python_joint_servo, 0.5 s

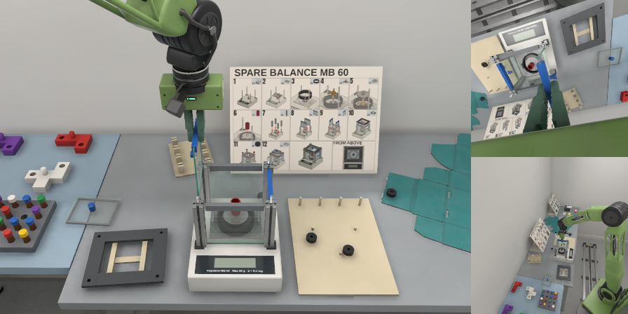R joints 1 13 116 0 51 -34, 650 -9 305, 0 0 -100, -54 84 0, 9. Torso joints 577. Base. Camera 141 -451 814, 64 44 -64, 56 -83 -1
arm.servo_j([0.017, 0.230, 2.018, 0.005, 0.895, -0.596])
arm.gripper.move(0.009)
torso.move(0.577)
base.move(0.000, 0.000, 0.000)

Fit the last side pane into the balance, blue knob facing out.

arm.servo_j([0.018, 0.238, 2.033, 0.005, 0.871, -0.587])
arm.gripper.move(0.000)
